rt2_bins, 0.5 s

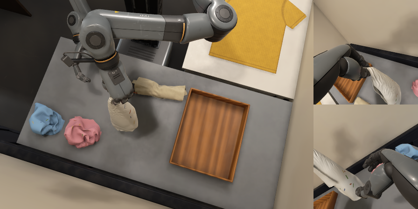R 492 -1 242, 42 84 -35, 89 -45 -1, 56, tips 17 10 123, 27 83 125, 6 83 125, -16 83 121. L 601 175 466, 13 -13 -98, -59 -80 3, 0, tips 17 -46 123, 24 -55 126, 6 -46 124, -13 -47 121. Base. Camera 721 349 1165, -19 -6 -98, -30 95 0

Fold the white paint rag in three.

0 123 129 134 128 128 118 106 128 128 128 128 128 128 128 128 128 128 128 128 129 118 130 112 138 167 254 128 128 128 128 128 128 128 128 128 128 128 128 128 128 128
